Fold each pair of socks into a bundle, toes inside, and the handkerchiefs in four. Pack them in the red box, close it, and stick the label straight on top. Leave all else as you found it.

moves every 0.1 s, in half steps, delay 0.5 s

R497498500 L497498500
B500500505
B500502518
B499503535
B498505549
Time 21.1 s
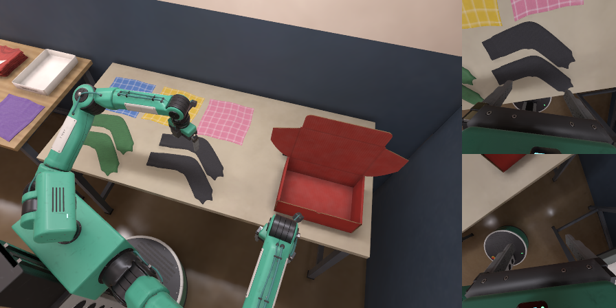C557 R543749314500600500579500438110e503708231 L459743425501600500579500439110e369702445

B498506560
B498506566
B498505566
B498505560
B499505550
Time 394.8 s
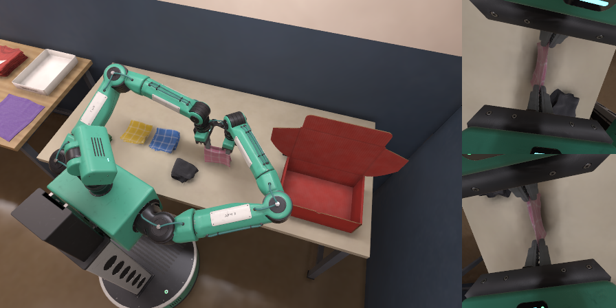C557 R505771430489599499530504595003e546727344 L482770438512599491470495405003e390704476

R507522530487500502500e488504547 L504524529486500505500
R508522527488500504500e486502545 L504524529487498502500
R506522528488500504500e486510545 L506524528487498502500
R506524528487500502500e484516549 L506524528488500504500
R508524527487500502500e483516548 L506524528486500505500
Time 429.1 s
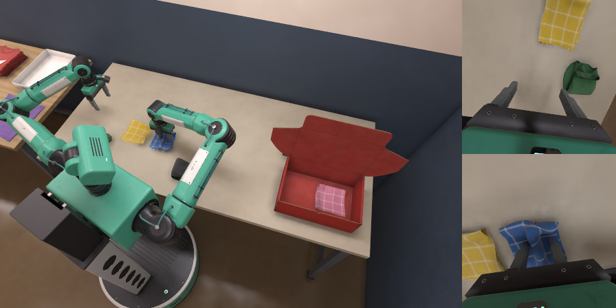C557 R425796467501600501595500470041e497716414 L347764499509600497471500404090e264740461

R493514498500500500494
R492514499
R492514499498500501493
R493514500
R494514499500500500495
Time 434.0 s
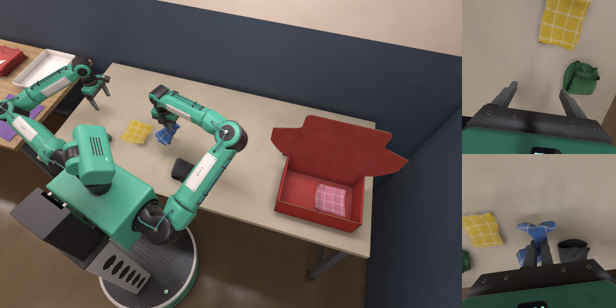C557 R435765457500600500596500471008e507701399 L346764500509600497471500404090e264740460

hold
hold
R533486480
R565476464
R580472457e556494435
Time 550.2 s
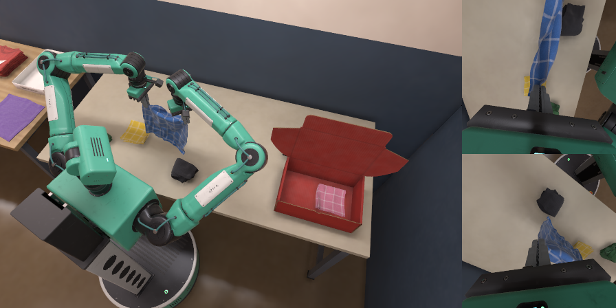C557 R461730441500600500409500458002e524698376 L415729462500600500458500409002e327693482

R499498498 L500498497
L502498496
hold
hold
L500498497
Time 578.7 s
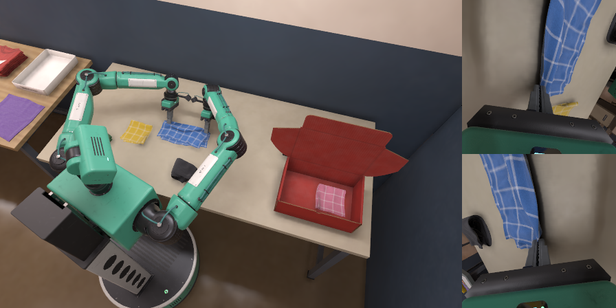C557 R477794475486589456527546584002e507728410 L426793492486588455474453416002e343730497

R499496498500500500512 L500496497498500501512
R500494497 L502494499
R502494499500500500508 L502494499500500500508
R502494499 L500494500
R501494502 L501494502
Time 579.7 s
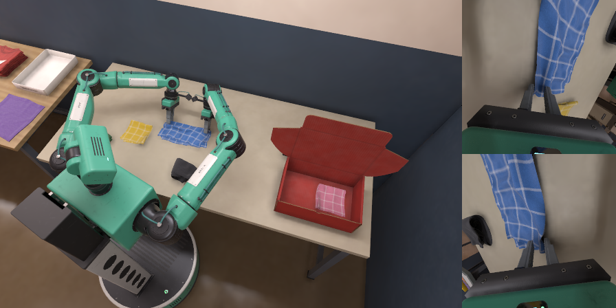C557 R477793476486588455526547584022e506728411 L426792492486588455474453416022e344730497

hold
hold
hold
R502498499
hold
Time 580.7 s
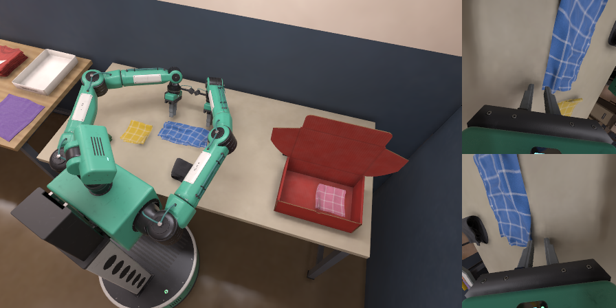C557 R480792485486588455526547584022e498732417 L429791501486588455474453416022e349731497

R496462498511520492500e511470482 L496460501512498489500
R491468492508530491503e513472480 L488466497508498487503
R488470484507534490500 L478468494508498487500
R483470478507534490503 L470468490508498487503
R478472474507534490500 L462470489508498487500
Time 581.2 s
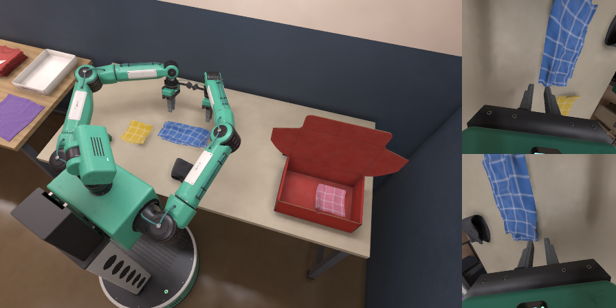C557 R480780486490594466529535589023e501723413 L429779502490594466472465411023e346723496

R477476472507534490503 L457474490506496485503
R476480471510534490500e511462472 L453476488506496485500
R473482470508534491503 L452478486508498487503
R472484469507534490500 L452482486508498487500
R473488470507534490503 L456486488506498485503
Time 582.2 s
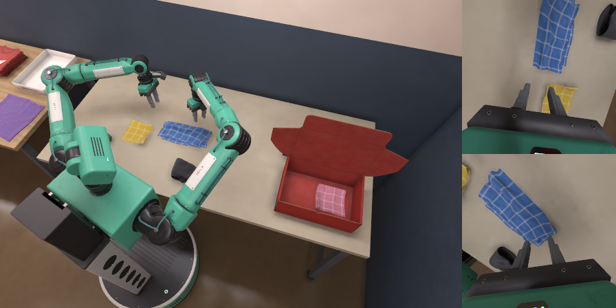C557 R469768475495599488580512559040e509703398 L411765498516597481470487405040e314720490

R473500480503534498504 L470498483499500488505e453514478
R471500482503534498500 L470498483500500487500e456522478
R470500483503534498503 L471500482502500489505e459522478
R470502483503534498500 L471502482500500490500
R470502483502534499503 L474502482499500488505
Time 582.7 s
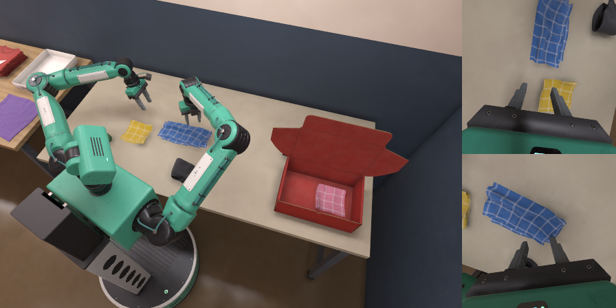C557 R462767470498600494595504530046e507694393 L402764495528595485470493405050e297724485

R468504484502534499500 L474504482500498487500
R466506485503534498504 L474506479500498487505
R466508485503534498500e468478504 L474506479499500488500
R474504489503526498500 L481504484500500490500
R490502493502512499500 L491502492
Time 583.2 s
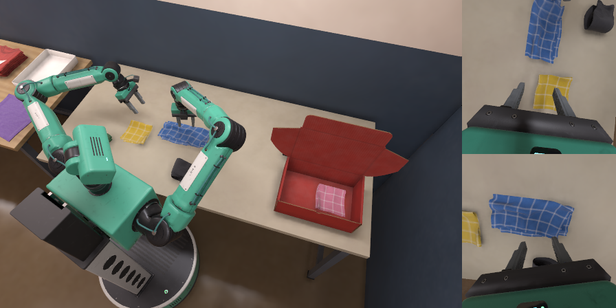C557 R454768466499600498600501498056e503688391 L393765491539591485470497405066e285729478

R499500496
hold
hold
R511506494500500500496 L524510482502500509487
R523518490500500500492 L550520467506500518475
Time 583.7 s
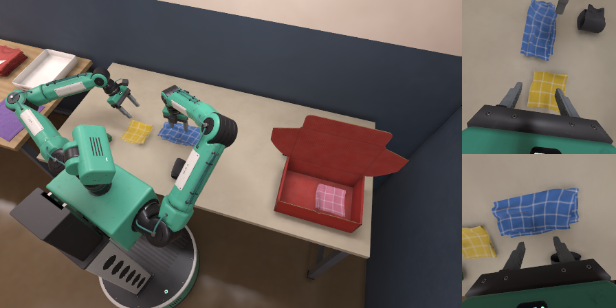C557 R446770463501600500596500471060e497682392 L387767487548586486471500404070e274736470

R532524489 L564526462508502521500
R530524490500500500497 L561526464507500520462e580462550
R523524488 L555526464507500520500e582458546
R522524489500500500496 L552526466507500520475e587460542
R523524490 L550528467506500521500
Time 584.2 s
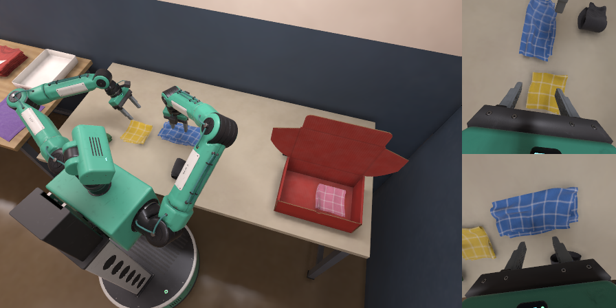C557 R447771462500600500595500470052e497682391 L391769485544588486471500404070e275735472

R524526492 L552528469506500521493
R524526492 L553530468506500518500
R524528492500500500496e510510500 L552532466506500518496
R522528493 L551532464506500518500
R522528493 L549532468506500515492
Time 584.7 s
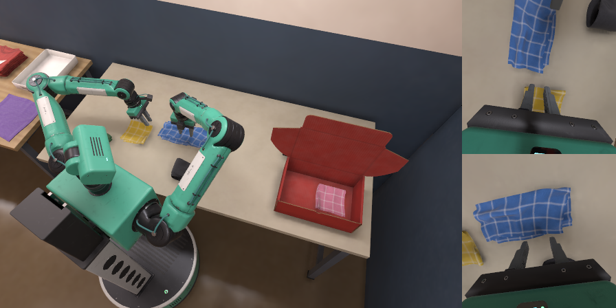C557 R455778460500600500595500470045e502685390 L406776476527596492470500404020e297725485

R516530495 L538532474506500515500e590486507
R512528496 L527532482505500516500
R505526496 L514528489503500510500
R500526497 L505528494
R499526498502500499500 L500526497
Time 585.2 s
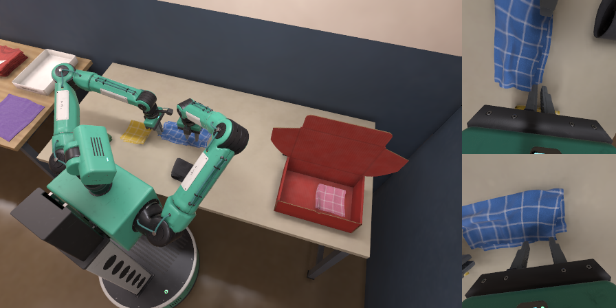C557 R461786459500600499596500470041e505688390 L421785467509600497471500404000e325718493

R499522498 L499522498
R499512498 L499512498
R500504497500500500497
R500504497500500500509
hold
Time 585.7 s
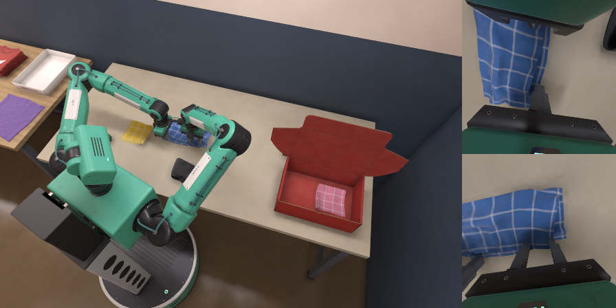C557 R463794458500600500596500470041e508692391 L426794464500600500471500404000e341718494

hold
hold
R504502499
R509502498e516516498
R512502496e524522495
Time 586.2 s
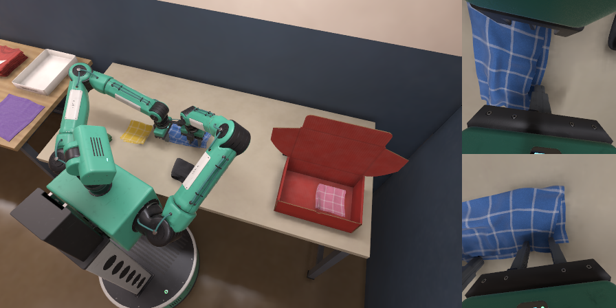C557 R463796458501600500596499471040e507693392 L426796464500600500471500404000e341719495

R514502495e522522496 L500504497
R512502496
R512502496
R512502496
R512502496
R513502498
R512502496
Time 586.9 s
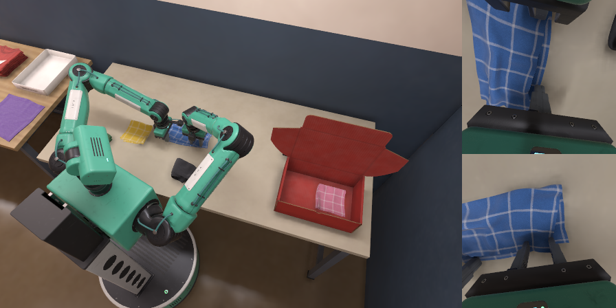C557 R465796458501600500596499471040e511696391 L426796464500600500471500404000e341719495

R509502496
hold
hold
hold
R506502498
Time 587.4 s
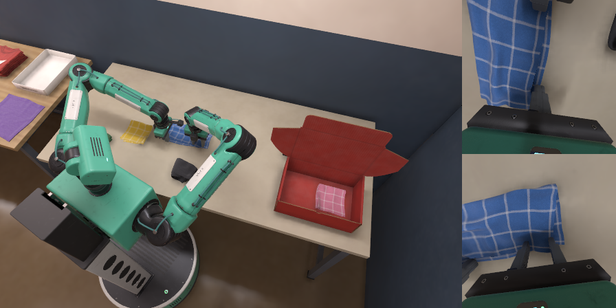C557 R468796458500600500596500471040e513697390 L426796464500600500471500404000e341719495

R510502497
R514502495
R512502496
hold
R506502498
hold
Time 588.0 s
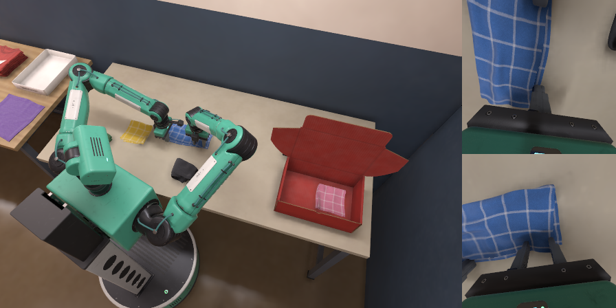C557 R469796457500600500596500470040e513697389 L426796464500600500471500404000e341719495

hold
R502492499 L499494498
R502482499 L499482498
R500474497 L499472498
R498468497501500502503e497486492 L494468499500500497510
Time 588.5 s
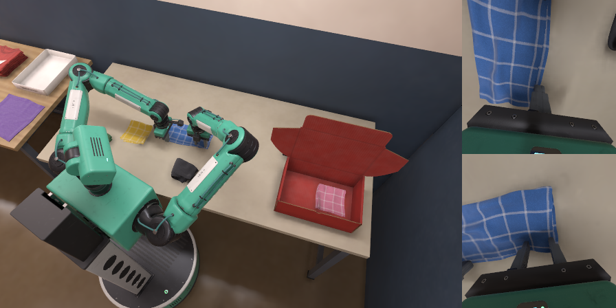C557 R471796457500600500596500471040e515697388 L426796464500600500471500404000e341719495

R487462500 L485464504496500488500
R475458504500500500506 L473458510493500478520
R460454507 L450454520491500472500e379516486
R450452510500500500510 L435452526490500470510e354524475
R447456510 L427456530490500470500e351540465
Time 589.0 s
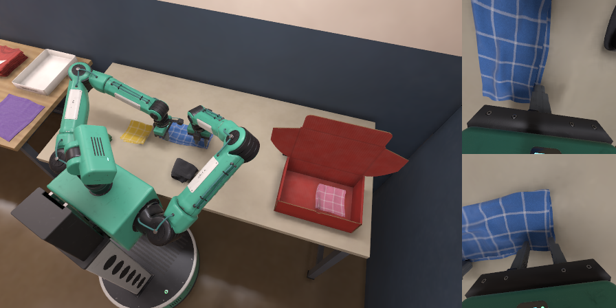C557 R471793457500600500596500470040e515696387 L426793464500600500471500404000e341718494

R452462509500500500510 L428462531491500472513e362548456
R460470507 L434470532492500473500e377548450
R469476506500500500503 L438476531492500476514e398542447
R472480503 L440478530493500478500
R475482504500500500503 L441482532494500479513
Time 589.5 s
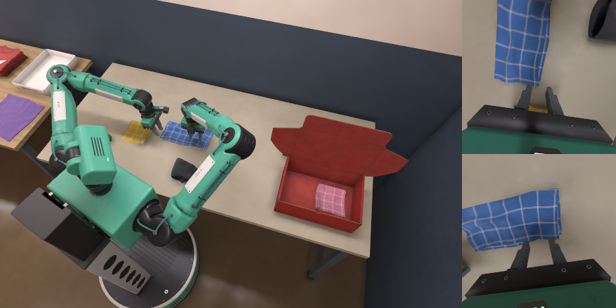C557 R464782459500600500596500470044e510690387 L416782469520598494471500404030e315720491

R477486502 L441486534493500480500
R478490501 L447488532493500480500
R487494500 L467494520496500488500
L489498506499500496500
L502498499
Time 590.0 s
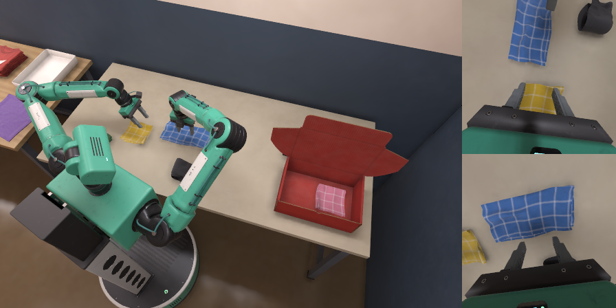C557 R453774461500600500595500470057e504687390 L398774478543589487470500404057e282733477

hold
hold
hold
R508536517e495522524
R515574536e494544545
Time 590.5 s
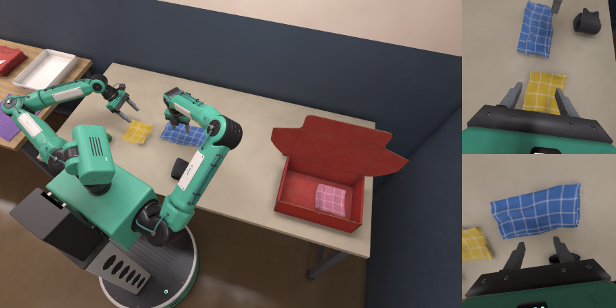C557 R448772462500600500595500470060e501686392 L386772485555582483470500405070e269740466

R517584542e494552549
R514572535500500500503e496546541
R510556523e496538531
R507544512503500500500e498530521
R504532505
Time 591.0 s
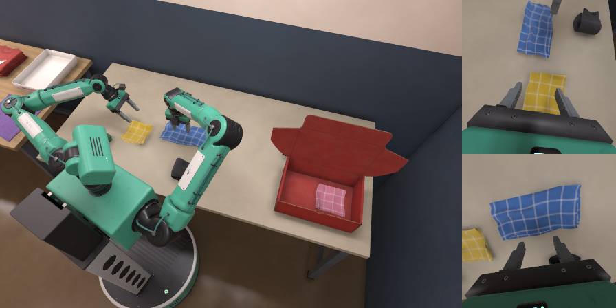C557 R449775464500600500595500470060e501687393 L386772484555582483470500404070e269740466

R500524500
R500516497
R500514497500500500497
R500514497500500500496
hold
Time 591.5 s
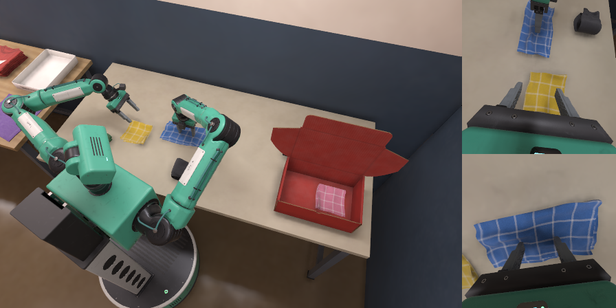C557 R452794472500600499596500470063e500698403 L386772485555582483470500405070e269740466

R500514497498500501503
hold
hold
hold
hold
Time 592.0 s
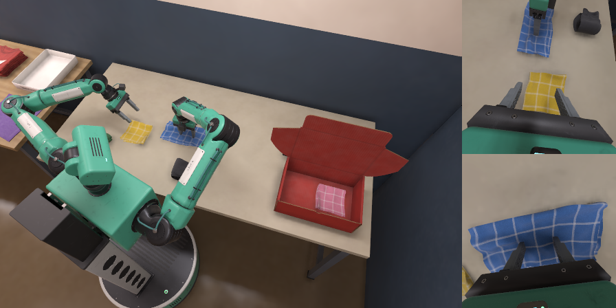C557 R452796473501600501596499470059e499700404 L386772484555582483470500404070e269740466

R501514494500500503495
R499514496
R496514498498500501490
R492514499
R492514499500500503494
R493514498
R493514498498500501494
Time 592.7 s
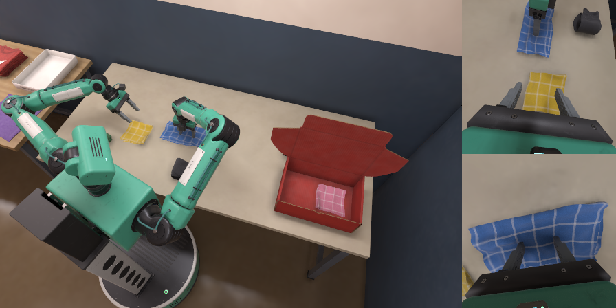C557 R452796473500600500595500470062e500700404 L386772484555582483470500404070e269740466

R490514497
R490514497500498503495
R492514496
R493514498498500501494
R490514497
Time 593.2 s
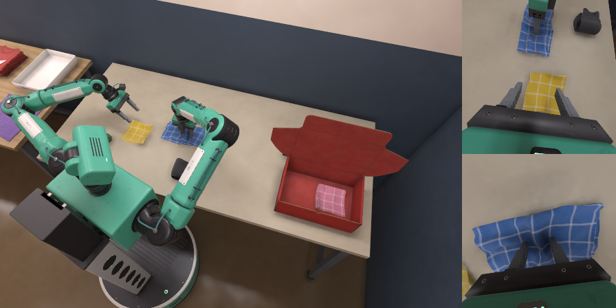C557 R451796473501600500595499470046e499700405 L386772484555582483470500405070e269740466

R490514497500500503495
R493514498
R493514498498500501494
R492516499
R493516498498498501495
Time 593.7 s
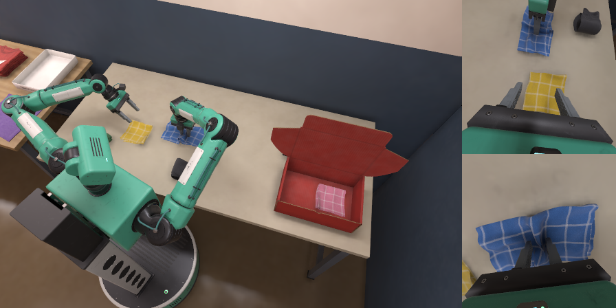C557 R450796474501600500595499470029e497701406 L386772484555582483470500404070e269740466

R492516496
R492516496500500503495
R490516497
R493516498498500501495
R493516498498500501495e490506510
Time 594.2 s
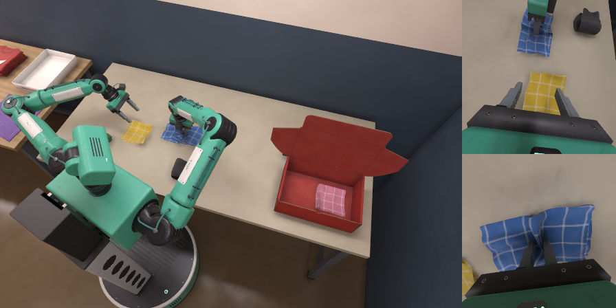C557 R448796474501600500595499470018e496701407 L386772484555582483470500404070e269740466

R492516499
hold
R496516495
hold
hold
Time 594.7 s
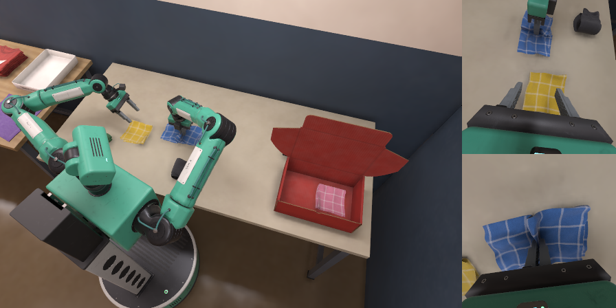C557 R446796475500600500595500470003e496701407 L387772484555582483470500405070e269740466

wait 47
R498508494
R498500494
R499492496
R499484496
R499476496
R499474496
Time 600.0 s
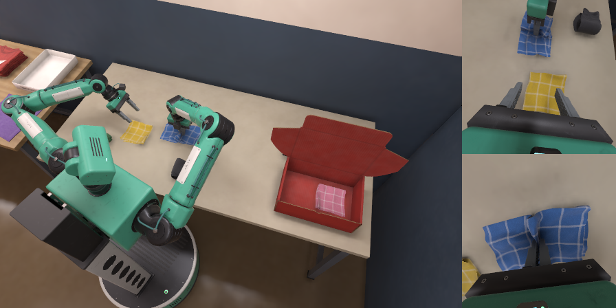C557 R446796475500600500595500470003e495700407 L386772484555582483470500404070e269740466

R500474497
R502474499
R502472499
R500474497e494488495
R500484497
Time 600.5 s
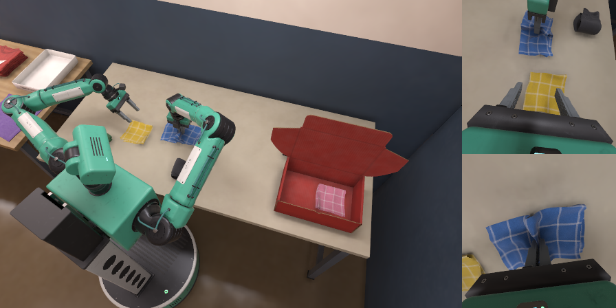C557 R445793475500600500595500470003e495699406 L386772484555582483470500404070e269740466

hold
R500498497
R500498497
R500494497 L500496497499500498500
R500480497 L500486497497500490500
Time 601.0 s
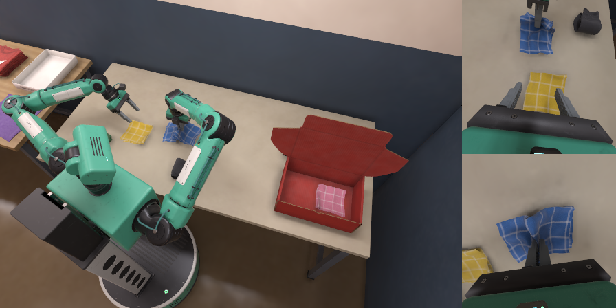C557 R445786475500600500595500470003e495696404 L386772484555582483470500405070e269740466

R502466496 L499474498495500484500
R502458493 L499470498494500479500
R504456492 L500472497493500478500
R505456494 L502478496493500478500
R505456494e496480488 L503484498494500479500
R507458490 L502490499496500488500
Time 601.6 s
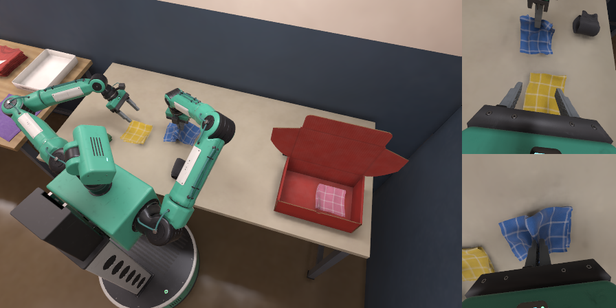C557 R445785475500600500595500470003e495695404 L387771485557580482470500405070e268741465

R509458486 L500496497
R514458479 L502498496499500498500
R516456475
R518456474
R518460474e510480473
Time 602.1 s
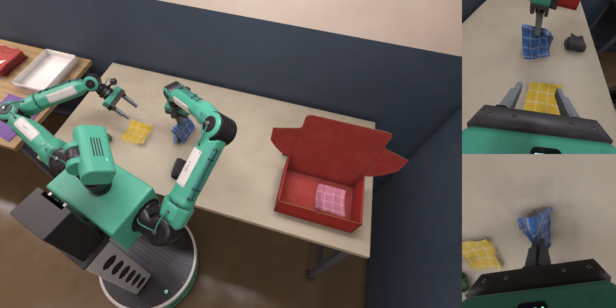C557 R446773474500600500595500470003e496690399 L387764485572566478470500405070e264744460

R511474482e502486483
hold
R500500497499498498500
hold
L500498497
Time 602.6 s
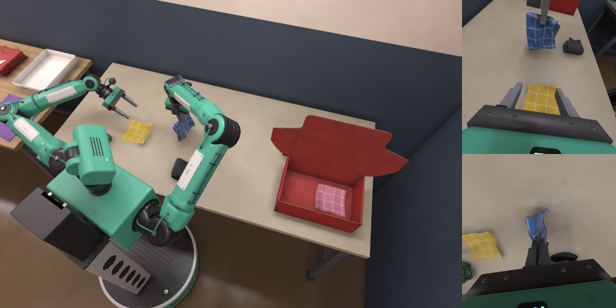C557 R450762469500600500595500470003e499685392 L387764485573564477470500405070e263744459

hold
hold
R502498496
hold
hold
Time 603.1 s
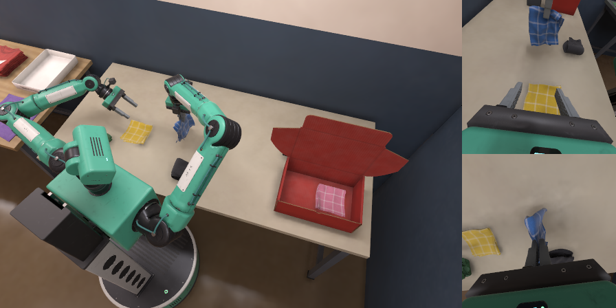C557 R451759467500600499596500471003e499683390 L387764485573564477470500405070e263744459

hold
hold
hold
hold
hold
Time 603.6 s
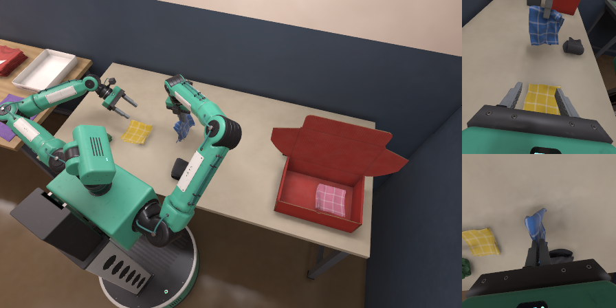C557 R451759467500600499596500471003e500683390 L387764485573564477470500405070e263744459

hold
hold
hold
hold
hold
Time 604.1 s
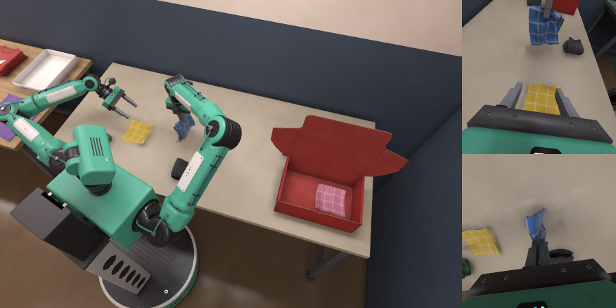C557 R451759467500600499596500471003e500683390 L387764485573564477470500405070e263744459

hold
R520484477 L478498504504500505500
R542470459 L454498512504500509500
R552462449 L447494512503500510500
R552464449e535486444 L448496511504500512500
R551468452e532488443 L452500513504500512500
R552472453500500500500e532494443 L454500515504500512500
R557474452 L455498514504500512500
